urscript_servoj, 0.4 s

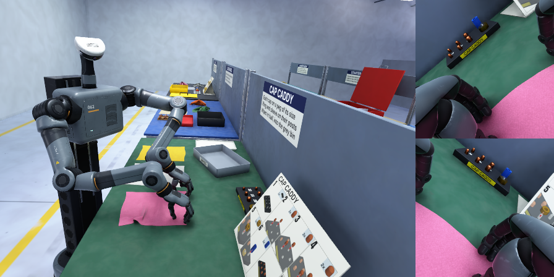R joints 26 17 -25 89 26 -66 3, 639 -99 17, 1 1 -100, 87 49 1, 29, tips 17 24 124, 26 70 125, 6 70 124, -15 70 121. L joints 80 37 -106 105 43 -78 131, 558 43 17, 1 0 -100, -87 -50 -1, 29, tips 17 -24 123, 26 -70 125, 6 -70 124, -13 -41 66. Torso joints 667. Base. Camera 1086 -834 665, -40 86 -33, 90 44 6
servoj([0.4570, 0.2946, -0.4359, 1.5481, 0.4481, -1.1548, 0.0482]) # right
rq_move(178) # right
set_thumb([0.017, 0.024, 0.124]) # right
set_index([0.026, 0.070, 0.125]) # right
set_middle([0.006, 0.070, 0.124]) # right
set_ring([-0.015, 0.070, 0.121]) # right
servoj([1.4031, 0.6459, -1.8553, 1.8254, 0.7509, -1.3641, 2.2911]) # left
rq_move(178) # left
set_thumb([0.017, -0.024, 0.123]) # left
set_index([0.026, -0.070, 0.125]) # left
set_middle([0.006, -0.070, 0.124]) # left
set_ring([-0.013, -0.041, 0.066]) # left
set_torso([0.667])
set_base([0.000, 0.000, 0.0000])

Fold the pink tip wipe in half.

servoj([0.5169, 0.2690, -0.4462, 1.4526, 0.4514, -1.1208, 0.0452]) # right
rq_move(181) # right
set_thumb([0.017, 0.025, 0.124]) # right
set_index([0.025, 0.070, 0.125]) # right
servoj([1.3968, 0.6535, -1.8573, 1.7625, 0.7563, -1.3147, 2.2451]) # left
rq_move(172) # left
set_thumb([0.018, -0.025, 0.123]) # left
set_index([0.026, -0.073, 0.125]) # left
set_middle([0.006, -0.071, 0.125]) # left
set_ring([-0.013, -0.041, 0.067]) # left
set_torso([0.669])
set_base([0.000, 0.000, -0.0001])
